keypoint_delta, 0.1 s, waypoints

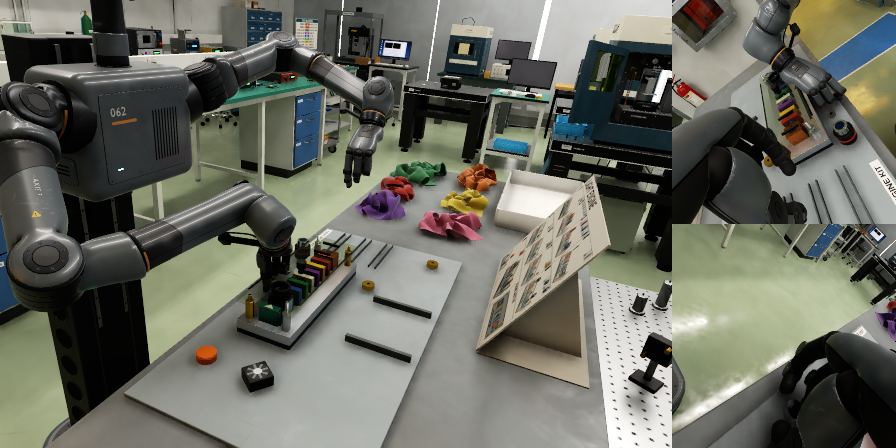R -107 539 882, 0 100 0, 1 0 100, 13, tips 18 26 107, 26 67 109, 6 44 74, -13 40 66. L 73 357 1092, 0 100 0, 28 0 96, 14, tips 17 -25 124, 25 -67 124, 6 -44 75, -13 -40 66. Base. Camera 545, 3 40 92, 100 -7 0

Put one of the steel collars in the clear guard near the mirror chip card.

R498500501512500495511500505t499496501i500504501m500500501r500500500 L500500500499501500499501500t500500500i500501500m500500500r500500500 B500500500
